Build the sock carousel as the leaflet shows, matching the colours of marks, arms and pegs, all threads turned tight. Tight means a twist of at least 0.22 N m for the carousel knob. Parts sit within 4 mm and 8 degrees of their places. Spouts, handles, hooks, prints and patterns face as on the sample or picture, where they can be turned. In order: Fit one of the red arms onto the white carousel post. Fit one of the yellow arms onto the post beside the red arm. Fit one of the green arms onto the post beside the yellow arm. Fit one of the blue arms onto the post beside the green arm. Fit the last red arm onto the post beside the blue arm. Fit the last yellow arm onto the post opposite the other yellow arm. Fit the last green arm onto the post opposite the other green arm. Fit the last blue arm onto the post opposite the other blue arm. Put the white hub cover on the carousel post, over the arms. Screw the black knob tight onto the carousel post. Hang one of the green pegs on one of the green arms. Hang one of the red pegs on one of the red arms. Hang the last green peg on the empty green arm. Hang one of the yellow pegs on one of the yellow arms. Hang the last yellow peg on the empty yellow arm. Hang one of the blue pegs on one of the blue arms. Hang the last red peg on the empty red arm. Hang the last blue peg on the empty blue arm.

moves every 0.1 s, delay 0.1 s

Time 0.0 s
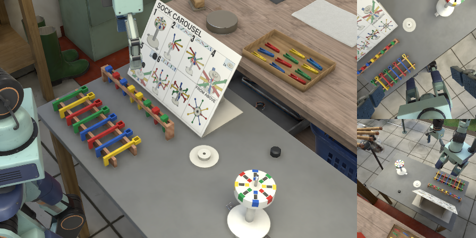C545 R470676483501600500528500404138e387602453

hold
B500499501
B501495503
B502491507
B503486511
B504482514
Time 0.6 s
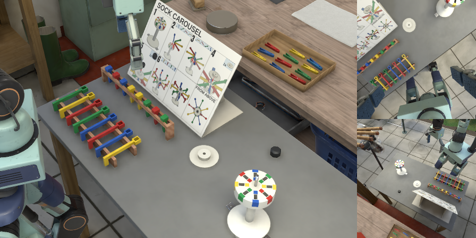C545 R471676482501600500529500404138e389602450

B504478516
B505474519
B506471522
B507469524
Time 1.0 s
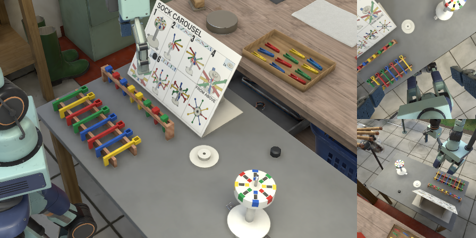C545 R474676477501600500534500406138e395602440

B507466526
B507465526
B508463527
B508463528
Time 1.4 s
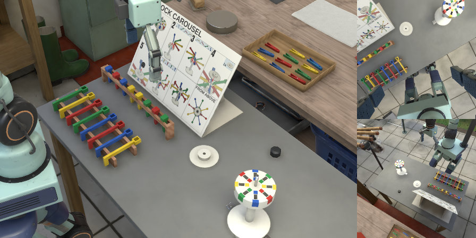C545 R480676471501600500541500409138e404602428

B508463529
B507464527
B507465526
B507468525
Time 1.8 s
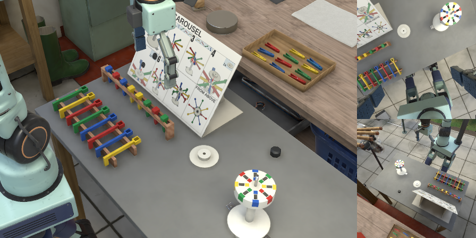C545 R487676465501600500549500413138e414602415

B507470523
B506473520
B505475519
B504479516
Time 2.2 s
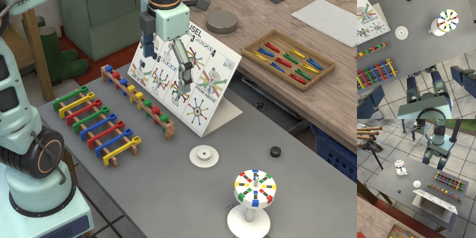C545 R493676460501600500555500416138e424602406

B503483513
B502488509
B501493506
B501497503
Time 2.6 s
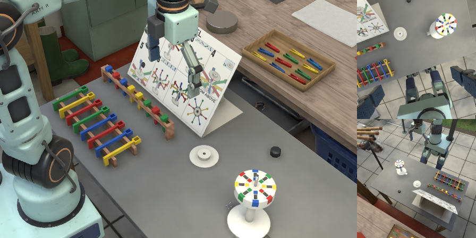C545 R496676458501600500558500418138e428602402

hold
hold
hold
hold
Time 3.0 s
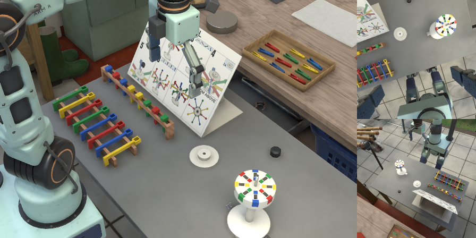C545 R496676458501600500558500419138e428602402

Re503500497
Re506501493
Re508502491
Re508502490
